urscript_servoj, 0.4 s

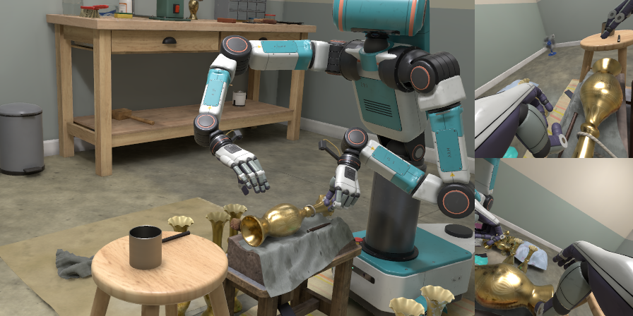R joints 116 22 -129 79 8 45 77, 586 48 525, -24 39 -89, -4 91 41, 80, tips 15 0 122, 21 95 122, 4 95 123, -12 96 120, -28 95 102. L joints 11 20 -54 139 -45 -111 109, 371 96 449, 34 -16 -93, -44 -90 0, 10, tips 18 -28 104, 18 -68 105, 6 -36 87, -9 -31 78, -18 -32 70. Torso joints 52. Camera 1311 1176 984, -49 -83 -27, -87 49 5
servoj([2.0311, 0.3860, -2.2568, 1.3704, 0.1348, 0.7792, 1.3503]) # right
rq_move(36) # right
set_thumb([0.015, 0.000, 0.122]) # right
set_index([0.021, 0.095, 0.122]) # right
set_middle([0.004, 0.095, 0.123]) # right
set_ring([-0.012, 0.096, 0.120]) # right
set_little([-0.028, 0.095, 0.102]) # right
servoj([0.1942, 0.3509, -0.9483, 2.4207, -0.7882, -1.9423, 1.9092]) # left
rq_move(229) # left
set_thumb([0.018, -0.028, 0.104]) # left
set_index([0.018, -0.068, 0.105]) # left
set_middle([0.006, -0.036, 0.087]) # left
set_ring([-0.009, -0.031, 0.078]) # left
set_little([-0.018, -0.032, 0.070]) # left
set_torso([0.052])

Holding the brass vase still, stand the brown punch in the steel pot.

servoj([1.9984, 0.2943, -2.2613, 1.2750, 0.0202, 0.8587, 1.3507]) # right
set_index([0.021, 0.095, 0.121]) # right
set_middle([0.004, 0.096, 0.123]) # right
servoj([0.1960, 0.3516, -0.9479, 2.4227, -0.7868, -1.9423, 1.9086]) # left
rq_move(228) # left
set_thumb([0.018, -0.027, 0.103]) # left
set_little([-0.018, -0.032, 0.071]) # left
